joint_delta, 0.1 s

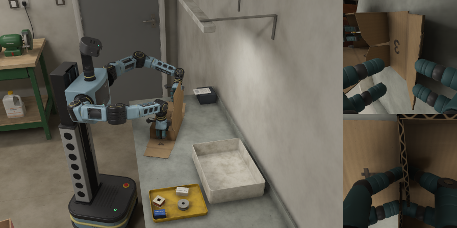R joints 104 24 -112 91 -77 73 152, 490 -72 19, 2 1 -100, -1 100 1, 0, tips 19 0 127, 19 14 130, -19 6 103, -19 -5 104. L joints 95 68 -113 76 -24 75 78, 491 292 55, 0 -83 -55, 1 55 -83, 33, tips 19 24 108, 19 -25 110, -19 -25 109, -19 24 108. Torso joints 635. Base. Camera 903 -1667 1222, -18 83 -53, 98 20 -2

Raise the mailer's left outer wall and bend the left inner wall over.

R486490495485502499490500t500508496i500490497m500482486r500519485 L484496519502555506490501t500501501i500500500m500500500r500501501 T499 B500500500
